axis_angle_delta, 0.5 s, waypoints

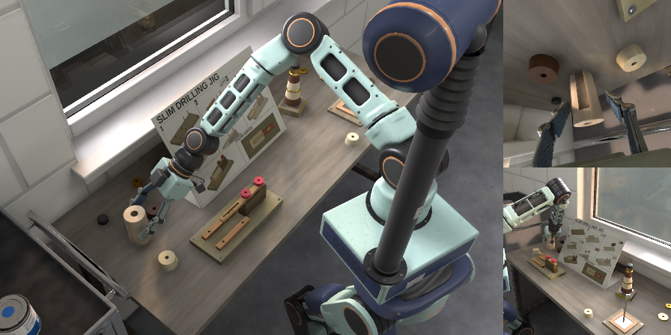R 406 513 72, 2 71 -71, -100 2 -1, 80. Base. Camera -426 661 1135, 59 -35 -73, -51 -86 0

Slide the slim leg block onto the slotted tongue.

position: 0.0 0.0 -0.1; rotation: 0.61 0.56 -0.57 0.1; gripper: 4.7
